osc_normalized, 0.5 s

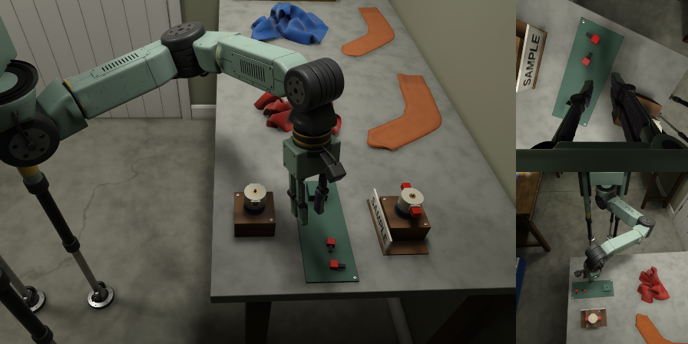R 764 -135 88, 7 -20 -98, -93 -37 0, 30. Base. Camera 621 -600 683, 6 68 -73, 100 -5 4

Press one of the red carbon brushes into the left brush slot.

[0.183, -0.045, -0.114, 0.171, 0.039, -0.548, 0.51, 0.000, 0.000, 0.000]
